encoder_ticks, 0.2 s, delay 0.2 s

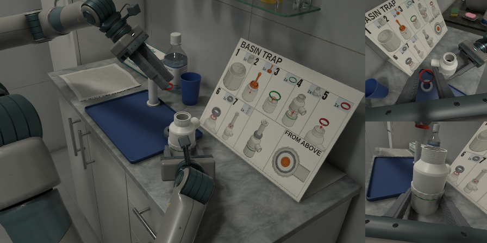R joints -10 38 13 130 -102 55 -31, 519 -269 29, 67 67 -33, 71 -71 0, 71. L joints 81 15 -69 112 -113 71 30, 569 -167 192, 29 -65 -70, -91 -41 0, 37. Torso joints 646. Base. Camera -131 -787 660, 66 52 -54, 63 -77 2
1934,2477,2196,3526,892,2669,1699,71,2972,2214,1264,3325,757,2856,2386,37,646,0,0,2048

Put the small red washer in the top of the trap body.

1933,2476,2196,3525,892,2668,1696,61,2974,2073,1213,3304,641,2894,2541,27,647,0,0,2048
